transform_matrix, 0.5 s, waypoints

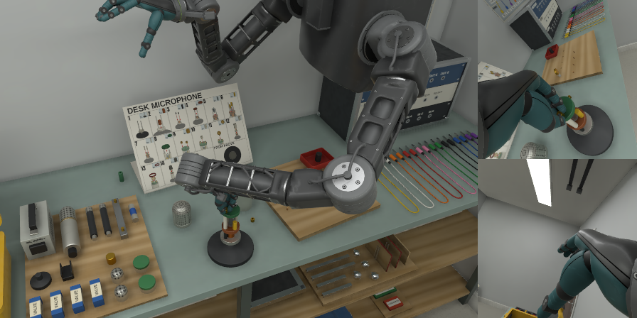R 583 -62 629, 76 30 -57, 61 -7 79, 96, tips 15 -12 123, 21 106 124, 4 106 125, -13 107 122. L 415 122 184, 0 -1 -100, 86 51 0, 2, tips 15 -37 124, 24 -55 126, 6 -54 125, -10 -43 56. Base. Camera 734 885 1009, -33 -71 -62, -91 41 2
right matrix: -0.200 0.613 0.764 0.583 0.950 -0.069 0.304 -0.062 0.239 0.787 -0.569 0.629; gripper: 0.096; thumb: 0.015 -0.012 0.123; index: 0.021 0.106 0.124; middle: 0.004 0.106 0.125; ring: -0.013 0.107 0.122
left matrix: -0.511 0.860 0.001 0.415 0.860 0.511 -0.009 0.122 -0.008 -0.004 -1.000 0.184; gripper: 0.002; thumb: 0.015 -0.037 0.124; index: 0.024 -0.055 0.126; middle: 0.006 -0.054 0.125; ring: -0.010 -0.043 0.056
base: 0.000 0.000 0.000

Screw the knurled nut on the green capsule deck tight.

right matrix: -0.201 0.614 0.764 0.583 0.950 -0.069 0.305 -0.062 0.239 0.787 -0.569 0.629
left matrix: -0.262 0.965 -0.006 0.415 0.965 0.262 -0.004 0.121 -0.003 -0.007 -1.000 0.184; gripper: 0.000; thumb: 0.015 -0.049 0.121; index: 0.022 -0.049 0.123; middle: 0.006 -0.050 0.123; ring: -0.010 -0.042 0.056
